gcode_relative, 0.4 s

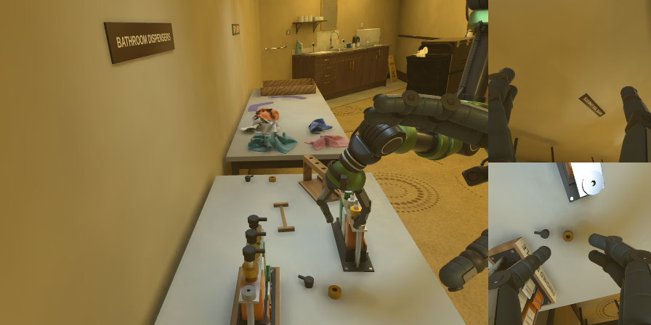R 480 25 197, -1 -1 -100, -97 25 0, 47, tips 0 -32 145, 12 31 146, -12 31 147. L 512 496 521, 96 28 -8, -25 64 -73, 126, tips 0 75 145, 12 -74 147, -12 -74 147. Base. Camera 626 767 653, 11 -92 -37, -99 -10 -7

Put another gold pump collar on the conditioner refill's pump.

T1 G91 G1 X15.6 Y27.9 Z-91.4 A-0.4 B-0.4 C13.7 S46.4
